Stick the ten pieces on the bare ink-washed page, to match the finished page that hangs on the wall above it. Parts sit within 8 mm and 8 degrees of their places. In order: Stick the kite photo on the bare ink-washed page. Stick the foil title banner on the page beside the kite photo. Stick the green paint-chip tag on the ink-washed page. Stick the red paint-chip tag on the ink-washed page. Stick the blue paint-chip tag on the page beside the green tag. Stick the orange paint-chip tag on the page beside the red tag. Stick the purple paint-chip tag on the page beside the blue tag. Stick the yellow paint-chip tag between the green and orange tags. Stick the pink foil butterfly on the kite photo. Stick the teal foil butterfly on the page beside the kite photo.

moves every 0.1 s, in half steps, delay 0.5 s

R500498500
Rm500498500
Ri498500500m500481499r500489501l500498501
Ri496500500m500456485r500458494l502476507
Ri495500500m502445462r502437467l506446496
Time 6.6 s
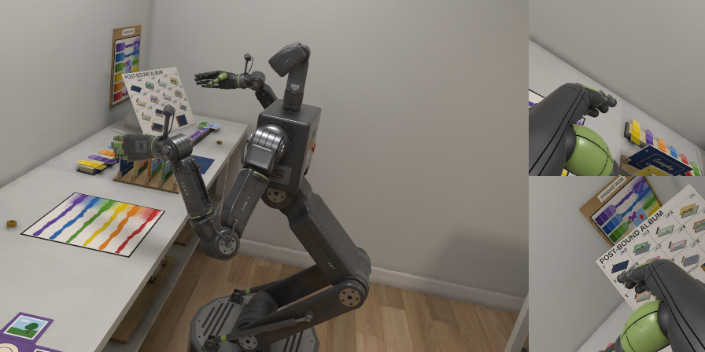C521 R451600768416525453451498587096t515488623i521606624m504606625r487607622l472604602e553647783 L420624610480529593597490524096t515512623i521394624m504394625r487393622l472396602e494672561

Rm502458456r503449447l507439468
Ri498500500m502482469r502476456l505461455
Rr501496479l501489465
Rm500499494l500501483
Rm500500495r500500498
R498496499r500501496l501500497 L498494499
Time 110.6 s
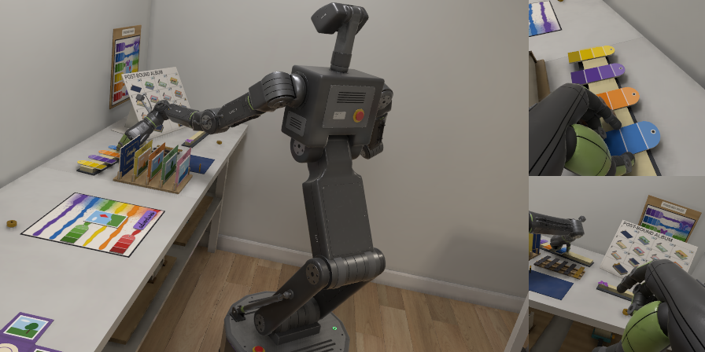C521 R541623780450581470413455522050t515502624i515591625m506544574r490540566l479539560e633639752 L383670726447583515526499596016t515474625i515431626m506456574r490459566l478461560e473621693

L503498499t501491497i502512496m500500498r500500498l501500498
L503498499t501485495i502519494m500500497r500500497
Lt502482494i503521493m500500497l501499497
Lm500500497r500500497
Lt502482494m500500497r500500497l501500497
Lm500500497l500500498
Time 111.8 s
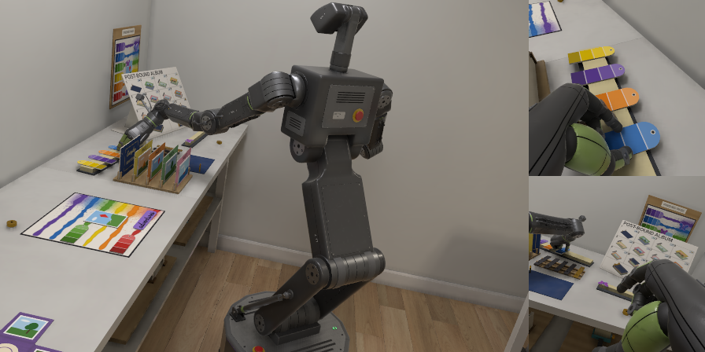C521 R541623780450581470413455522050t515502624i515591625m506544574r490540566l479539560e633639752 L383670726447583515527499596009t515469625i515434626m506456569r490460561l479461555e473622693

L505420482499532502500l500499499e509540458
L505418475499536502500t501489497r499498499
L507424471499538502500t501487497i502512497
L508430467499538502500t501485496i502514496
L510440463500538500500t501487497i502512497
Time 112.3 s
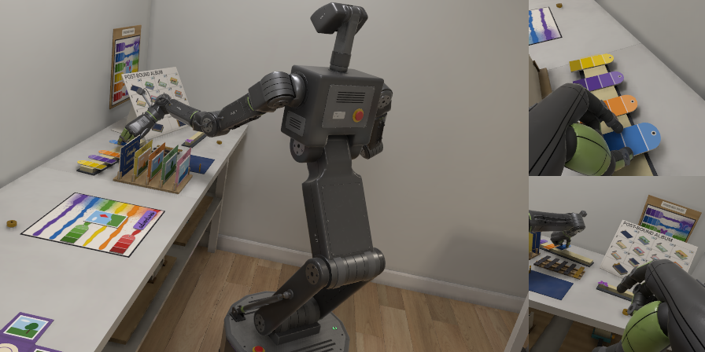C521 R541623780450581470413455522050t515502624i515591625m506544574r490540566l479539560e633639752 L383661726448583518532499595010t515471625i515436626m506456564r490459557l478459552e475627690

L511450459500538500500t501490497i501510497
L514460454501538503500
L515468450501538503500t501490498
L516476448500538500500
L515484450500534500500e497512433
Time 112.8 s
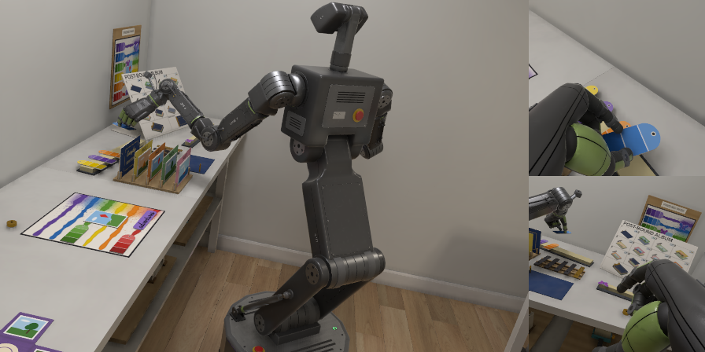C521 R541623780450581470413455522050t515502624i515591625m506544574r490540566l479539560e633639752 L385644720456584532559500581011t515471625i515436626m506455563r490457556l478458551e476634679

L511492466500522500500
hold
hold
hold
hold
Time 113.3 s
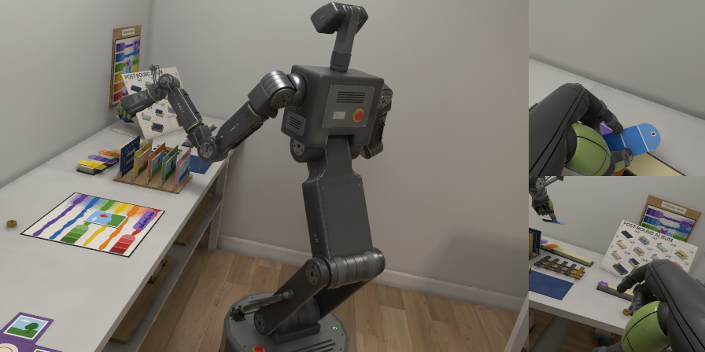C521 R541623780450581470413455522050t515502624i515591625m506544574r490540566l479539560e633639752 L389634707471583547585500553011t515471625i515436626m506455563r489457556l478458551e475640660

hold
L504496498
hold
hold
hold
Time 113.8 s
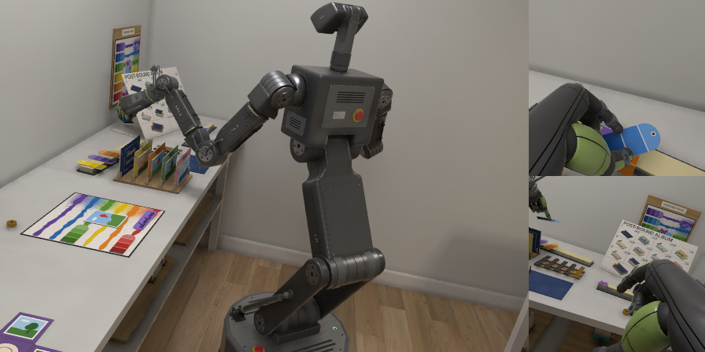C521 R541623780450581470413455522050t515502624i515591625m506544574r490540566l479539560e633639752 L390634704474584548588500547011t515471625i515436626m506455563r489457556l478458551e475640658

B498502501
B494507502
B487514504
B479521507
B471528510
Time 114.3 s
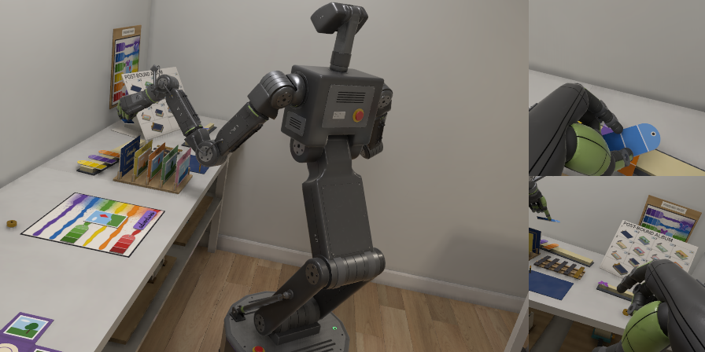C521 R541623780450581470413455522050t515502624i515591625m506544574r490540566l479539560e633639752 L390634704474584548588500547011t515471625i515436626m506455563r489457556l478458551e475640658

L498498489502500501500 B465534512
B461539514
B457542515
L501500503 B454545516
B452547516
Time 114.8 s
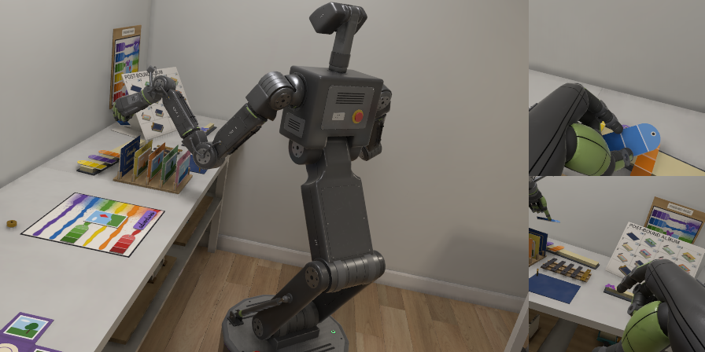C521 R536623768451581469413455520050t515502624i515591625m506544574r490540566l479539560e629639741 L387633690473584548587500549011t515471625i515436626m506455563r489457556l478458551e473640644

B451548517
B451548517
B453546516
B455545515
B459540514
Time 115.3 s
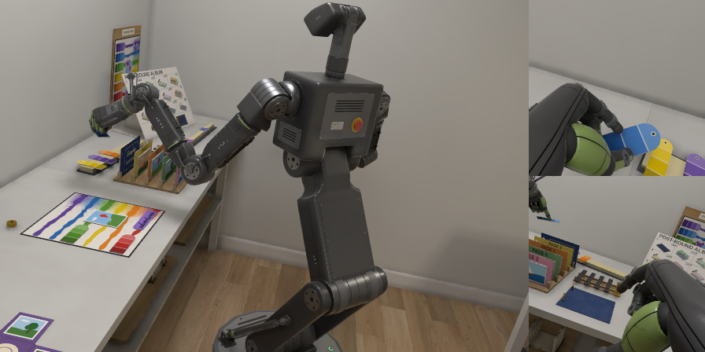C521 R525623737453581466412455516050t515502624i515591625m506544574r490540566l479539560e620639719 L380634651470583547585500553011t515471625i515436626m506455563r489457556l478458551e468640615

B463536513
B469530511
B476524509
B483518506
B490511503
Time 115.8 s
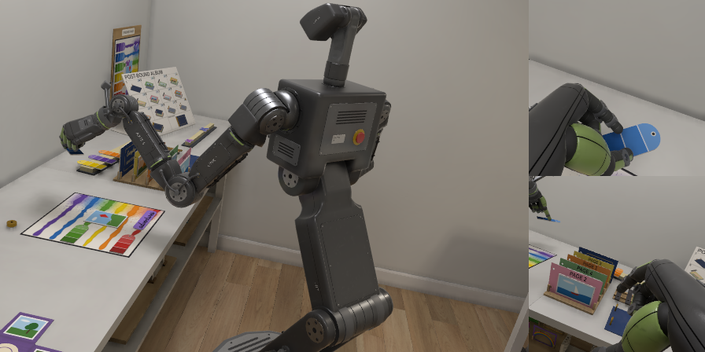C521 R512623696455582464411455510050t515502624i515591625m506544574r490540566l479539560e607639681 L373634601467583545581500559011t515471625i515436626m506455563r489457556l478458551e464640566

hold
hold
hold
hold
hold
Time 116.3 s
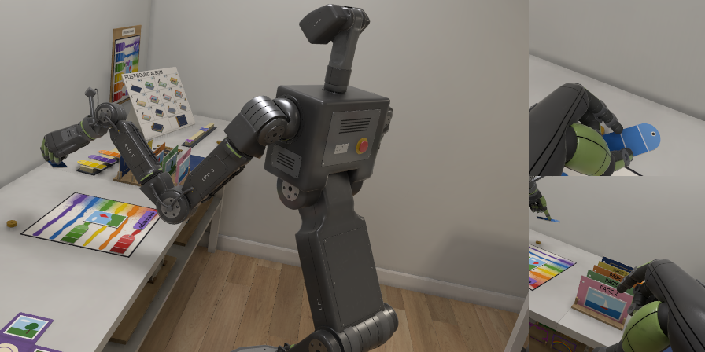C521 R508622678456582462411455507050t515502624i515591625m506544574r490540566l479539560e603639665 L372633578466583544579500561011t515471625i515436626m506455563r489457556l478458551e463640547

hold
hold
hold
hold
hold
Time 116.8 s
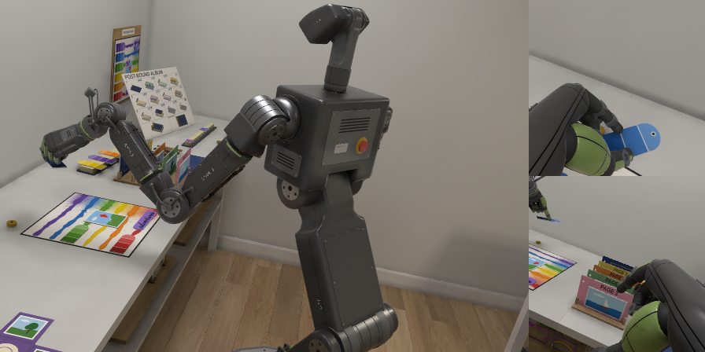C521 R508623679456581462411455507050t515502624i515591625m506544574r490540566l479539560e603639665 L372634579466583544579500561011t515471625i515436626m506455563r489457556l478458551e463640547

L516502477500516500500
L528508456500532500500
L531516446500538500500t501489497
L530526453500538500500t501490497
L525536459499540502500
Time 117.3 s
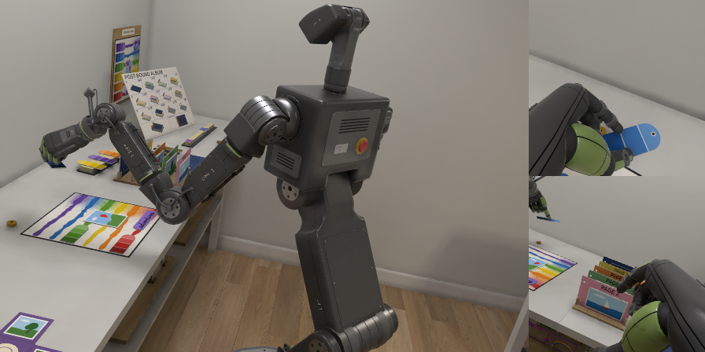C521 R508623678456581462411455507050t515502624i515591625m506544574r490540566l479539560e603639665 L372634579466583544579500561011t515471625i515436626m506455563r489457556l478458551e463640547

L522548464499540502500
L519560469500538500500
L516572472500538500500
L512582475502538501500t501489497i502510497
L509586480501536503500
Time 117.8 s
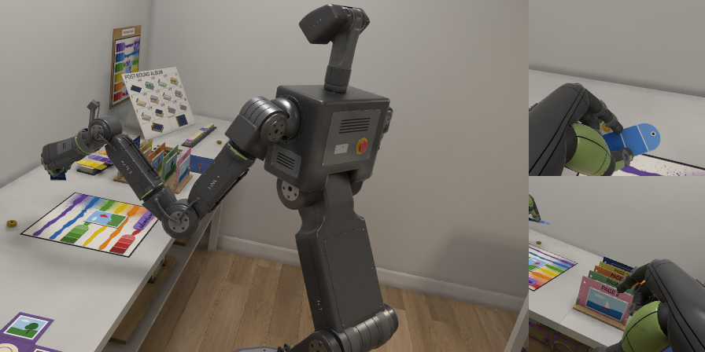C521 R508623678456581462411455507050t515502624i515591625m506544574r490540566l479539560e603639665 L379640567483584552595500532011t515471625i515436626m506455563r489457556l478458551e471643531

L505578489499530502500t501487497i502512497
L503562495500522500500t502485496i502514496
L504534498500512500500t502484495i502516495
L503510499t502482495i502518494
Lt502484495i502516495m500500499
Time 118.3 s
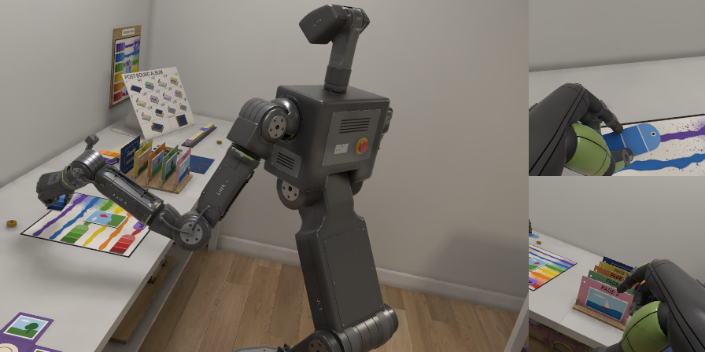C521 R508623678456581462411455507050t515502624i515591625m506544574r490540566l479539560e603639665 L383661560502583555600500497011t515471625i516436626m506455563r489457556l478458551e478644520

Lt501489497i501511497
Lt501490497i502510497
Lm500500501
L503496502
hold
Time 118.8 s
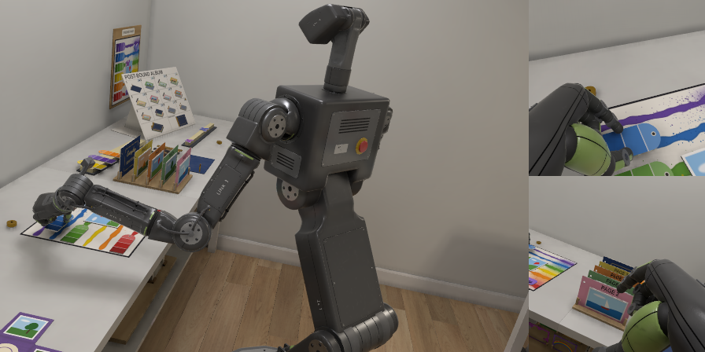C521 R508623678456581462411455507050t515502624i515591625m506544574r490540566l479539560e603639665 L384670560508584554599500487011t515471625i515436626m506455563r489457556l478458551e477643519

hold
hold
L500516500
L499534502
L501536503
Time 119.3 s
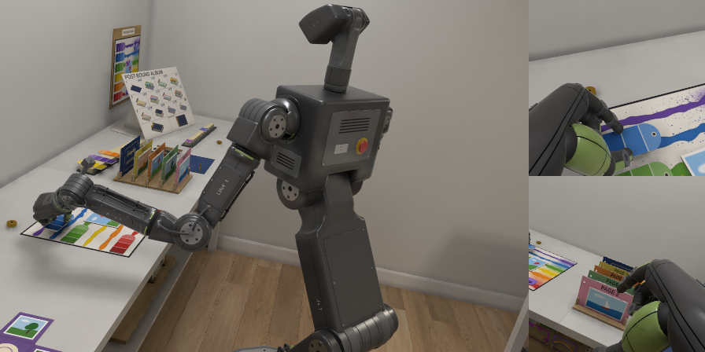C521 R508623678456581462411455507050t515502624i515591625m506544574r490540566l479539560e603639665 L384670560507584554599500487011t515471625i516436626m506455563r489457556l478458551e477643519

L500526500499498502500
L501518498
L503514499
L503514499t500488497i501511497
Lt500486496i501513496
Lt500484496i501515496m500500499
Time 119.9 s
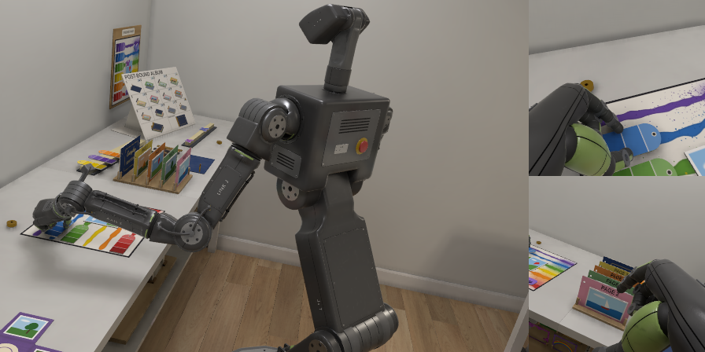C521 R508623678456581462411455507050t515502624i515591625m506544574r490540566l479539560e603639665 L383676560508584554599500486011t515471625i516436626m506455563r489457556l478458551e478644520

Lt501483495i502516495
L503512499t501482495i502517495
L503508499t500487496i501511496m500500502r500501502l500500501
L503504499t499497499i500501499m500501504r500501503l501503503
Lt499504500i499494500m500501509r500502508l501502507
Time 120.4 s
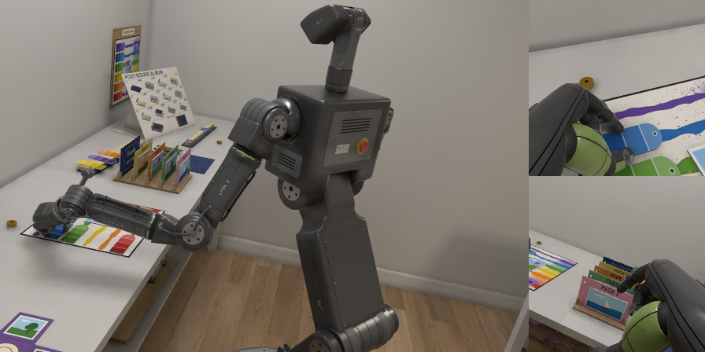C521 R508623678456581462411455507050t515502624i515591625m506544574r490540566l479539560e603639665 L383677560506584555599501487011t516472625i516436626m506455563r489457556l478458551e478644521

L503502499t499506500i499493500m500501506
L503492499t499506500i499492500l500500504
L506480502t498507500m500500502r500501503l500500502
L514478500501500496500t499503500i500499500m500500502r500500502
L522486500500500493500t499500500i500501500m500500502r500500501
L520498499499500494500t500499500m500500502
